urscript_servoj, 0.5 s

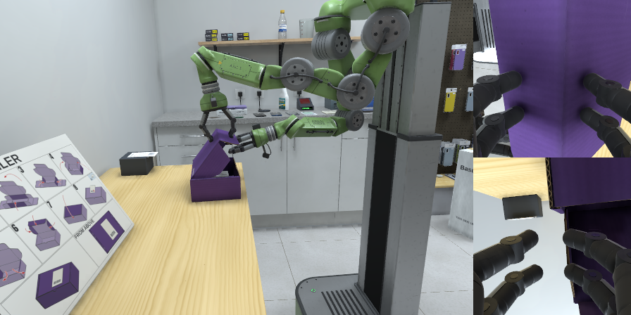R joints -24 -38 20 115 -40 -41 -22, 492 -137 121, 96 -6 -27, 8 99 7, 21, tips 19 -19 146, 18 18 146, -18 19 147, -18 -17 146. L joints -22 22 73 10 68 -153 -92, 531 -5 193, -16 0 -99, 99 -1 -16, 54, tips 18 35 147, 18 -35 147, -18 -35 146, -18 36 147. Torso joints 727. Base. Camera 552 1085 404, -6 -96 -26, -100 8 -4
servoj([-0.4237, -0.6624, 0.3458, 2.0053, -0.7026, -0.7184, -0.3829]) # right
rq_move(213) # right
set_thumb([0.019, -0.019, 0.146]) # right
set_index([0.018, 0.018, 0.146]) # right
set_middle([-0.018, 0.019, 0.147]) # right
set_ring([-0.018, -0.017, 0.146]) # right
servoj([-0.3913, 0.3913, 1.2818, 0.1827, 1.1916, -2.6750, -1.6062]) # left
rq_move(146) # left
set_thumb([0.018, 0.035, 0.147]) # left
set_index([0.018, -0.035, 0.147]) # left
set_middle([-0.018, -0.035, 0.146]) # left
set_ring([-0.018, 0.036, 0.147]) # left
set_torso([0.727])
set_base([0.000, 0.000, 0.0000])

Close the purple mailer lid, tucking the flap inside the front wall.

servoj([0.0115, -0.6544, 0.7088, 1.9270, 0.2498, -0.9264, -1.3881]) # right
rq_move(214) # right
set_thumb([0.018, -0.018, 0.146]) # right
set_middle([-0.018, 0.017, 0.147]) # right
set_ring([-0.018, -0.018, 0.146]) # right
servoj([-0.4407, 0.0670, 1.3789, 0.5442, 1.0001, -2.5505, -1.6901]) # left
rq_move(207) # left
set_thumb([0.018, 0.025, 0.146]) # left
set_index([0.018, -0.024, 0.145]) # left
set_middle([-0.018, -0.022, 0.145]) # left
set_ring([-0.018, 0.023, 0.145]) # left
set_base([0.000, 0.000, -0.0004])
